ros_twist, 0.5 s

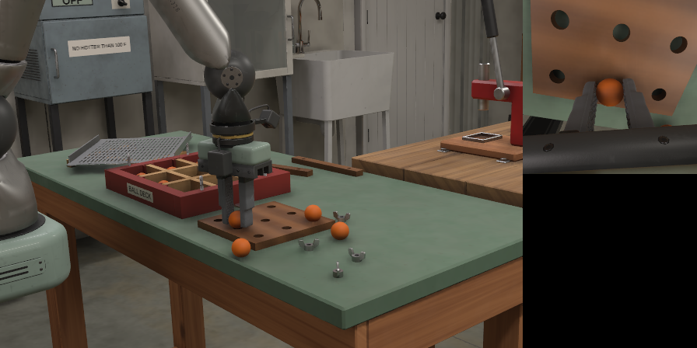R 353 -224 30, 0 0 -100, 27 -96 0, 26. Base. Camera -276 -1129 369, 58 78 -24, 79 -61 -5

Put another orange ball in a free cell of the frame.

twist: {linear: {x: 0.035, y: 0.096, z: 0.123}, angular: {x: 0.00, y: 0.00, z: -0.01}}
gripper: {position: 0.018}
cmd_vel: {linear: {x: 0.000, y: 0.000}, angular: {z: 0.000}}
